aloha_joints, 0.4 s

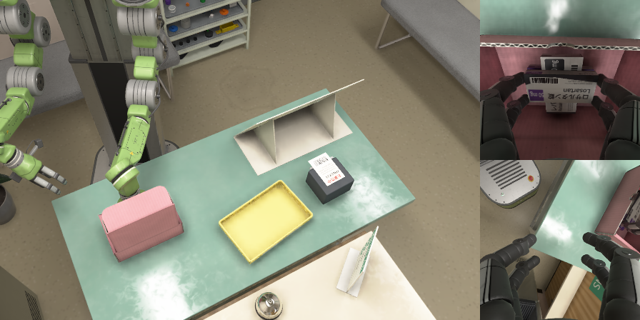R joints 1 -31 85 59 82 -142 3, 449 -101 977, 1 41 -91, 49 79 36, 64, tips 18 -40 147, 18 40 147, -18 41 147, -18 -40 146. L joints -4 -12 76 37 35 -116 -20, 544 178 902, 10 6 -99, -45 89 0, 94, tips 19 56 147, 18 -54 147, -18 -54 147, -18 56 147. Torso joints 754. Base. Camera 1167 457 2266, -53 3 -85, 1 100 3
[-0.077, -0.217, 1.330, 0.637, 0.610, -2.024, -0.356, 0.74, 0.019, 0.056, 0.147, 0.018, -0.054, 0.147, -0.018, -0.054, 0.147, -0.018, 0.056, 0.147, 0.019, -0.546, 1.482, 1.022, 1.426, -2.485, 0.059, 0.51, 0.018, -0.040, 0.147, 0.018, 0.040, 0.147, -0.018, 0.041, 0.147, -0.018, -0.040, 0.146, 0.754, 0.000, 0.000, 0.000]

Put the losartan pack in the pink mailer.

[-0.074, -0.216, 1.325, 0.640, 0.607, -2.017, -0.362, 0.63, 0.019, 0.048, 0.148, 0.018, -0.039, 0.147, -0.018, -0.040, 0.148, -0.018, 0.041, 0.148, 0.019, -0.544, 1.481, 1.020, 1.426, -2.485, 0.059, 0.51, 0.018, -0.040, 0.147, 0.018, 0.040, 0.147, -0.018, 0.040, 0.147, -0.018, -0.040, 0.147, 0.754, 0.000, 0.000, 0.000]
